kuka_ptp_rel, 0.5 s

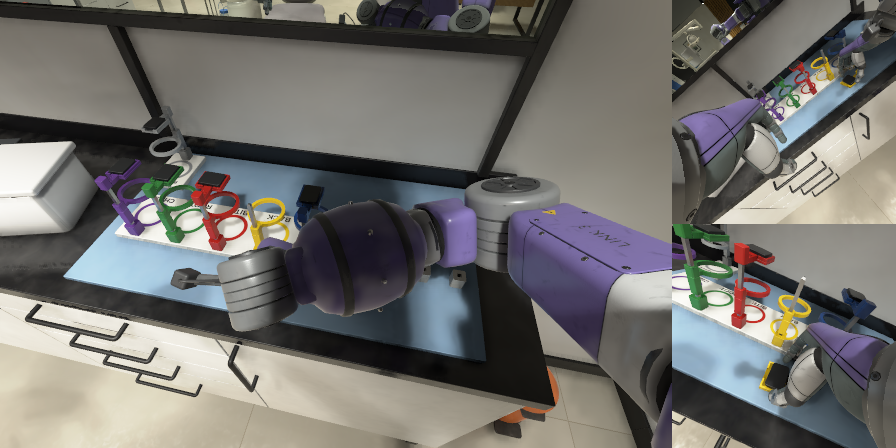R joints 73 19 -93 116 22 -99 123, 395 36 34, 9 23 -97, 91 -41 -1, 32, tips 16 15 124, 15 79 125, 6 44 73, -10 41 65. L joints 103 102 -86 120 102 -58 -17, 348 371 202, 0 0 -100, -84 54 0, 17, tips 15 -24 124, 15 -70 125, 6 -43 74, -10 -40 66. Torso joints 518. Base. Head -14 49. Camera 104 -18 496, 64 -15 -75, -23 -97 0

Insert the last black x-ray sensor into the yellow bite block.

R: PTP_REL {A1 1.39, A2 -1.36, A3 0.96, A4 0.21, A5 2.38, A6 -3.03, A7 -1.03}
R: GRIP(19.1)
R: SET_thumb({thumb_x 0.0, thumb_y 10.3, thumb_z 0.0})
R: SET_index({index_x 0.0, index_y -10.2, index_z 0.0})
R: SET_middle({middle_x 0.0, middle_y -0.6, middle_z 0.9})
L: PTP_REL {A1 -0.04, A2 -0.02, A3 -0.06, A4 -0.04, A5 0.00, A6 0.04, A7 -0.04}
L: GRIP(17.3)
